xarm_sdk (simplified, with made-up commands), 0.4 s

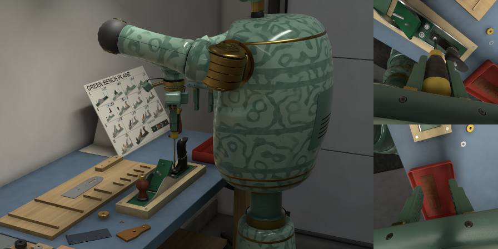R 339 -208 1092, 1 1 -100, 100 -1 1, 42. L 350 -8 1080, -1 -1 -100, 37 -93 0, 29. Base. Camera -441 1504 1616, 42 -86 -30, -90 -44 0
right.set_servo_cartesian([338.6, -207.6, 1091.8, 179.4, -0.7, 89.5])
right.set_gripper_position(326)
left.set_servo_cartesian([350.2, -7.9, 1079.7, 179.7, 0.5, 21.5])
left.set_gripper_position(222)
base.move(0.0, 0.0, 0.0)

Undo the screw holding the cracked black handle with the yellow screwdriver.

right.set_servo_cartesian([338.8, -207.9, 1091.6, 179.3, -0.7, 89.5])
left.set_servo_cartesian([350.1, -5.3, 1079.5, 179.7, -0.2, -32.5])
left.set_gripper_position(146)
base.move(0.0, 0.1, 0.0)
